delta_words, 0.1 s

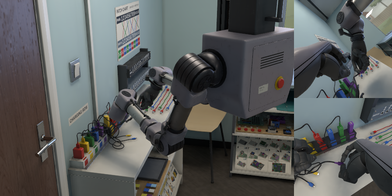R -46 688 1727, -27 82 -51, -49 34 80, 0, tips 15 36 108, 22 55 110, 5 45 62, -12 43 56, -28 41 50. L -86 618 1671, 11 60 80, -19 80 -57, 22, tips 18 -29 125, 22 -66 125, 5 -66 125, -11 -32 67, -26 -32 61. Base. Camera 785, -1 34 94, 100 3 0

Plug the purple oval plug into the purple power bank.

R left 10 up 4 away 5 tipaway 3 ccw 1 open 1t501504498i500496497m500500500r500500500l500500500 L left 2 up 9 near 2 tipaway 2 ccw 3 tipright 8 open 1t500501500i499500500r500500500l500499500 B500500500
